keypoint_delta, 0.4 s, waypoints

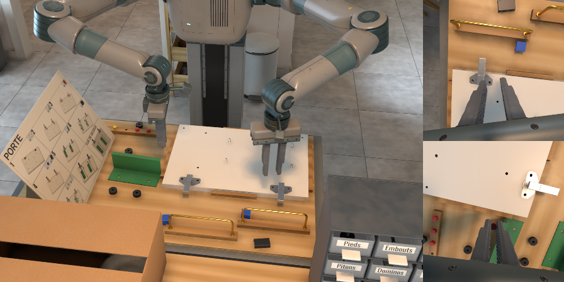R -162 1013 1200, 0 100 1, -5 1 -100, 11. L 166 1004 1058, 0 100 -1, -99 0 -13, 27. Base. Camera 1935, -1 65 76, 100 1 0

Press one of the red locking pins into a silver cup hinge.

R559538430503500485501500507 L500500500500500500500500500 B500500500
